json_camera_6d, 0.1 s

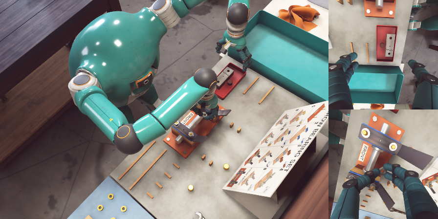R 152 18 1224, 10 48 87, 97 16 -20, 7, tips 0 -15 144, 12 9 146, -12 9 146. L 266 -200 1278, 10 49 87, -74 -55 40, 115, tips 0 66 145, 12 -65 147, -12 -65 147. Base. Camera 1209, -11 -49 -86
{"right": {"position": [0.152, 0.018, 1.224], "rotation": [0.240, -0.860, 0.450, 0.966, 0.164, -0.201], "gripper": 0.007, "thumb": [0.000, -0.015, 0.144], "index": [0.012, 0.009, 0.146], "middle": [-0.012, 0.009, 0.146]}, "left": {"position": [0.266, -0.200, 1.278], "rotation": [-0.667, 0.681, -0.302, -0.738, -0.547, 0.395], "gripper": 0.115, "thumb": [0.000, 0.066, 0.145], "index": [0.012, -0.065, 0.147], "middle": [-0.012, -0.065, 0.147]}, "base": [0.000, 0.000, 0.000]}

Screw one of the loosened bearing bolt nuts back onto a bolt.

{"right": {"position": [0.173, -0.005, 1.234], "rotation": [-0.147, -0.855, 0.497, 0.984, -0.179, -0.017], "gripper": 0.000, "thumb": [0.000, -0.008, 0.141], "index": [0.012, 0.002, 0.143], "middle": [-0.012, 0.003, 0.143]}, "left": {"position": [0.266, -0.200, 1.278], "rotation": [-0.667, 0.681, -0.303, -0.738, -0.547, 0.395], "gripper": 0.115, "thumb": [0.000, 0.067, 0.145], "index": [0.012, -0.066, 0.146], "middle": [-0.012, -0.066, 0.147]}, "base": [0.000, 0.000, 0.000]}
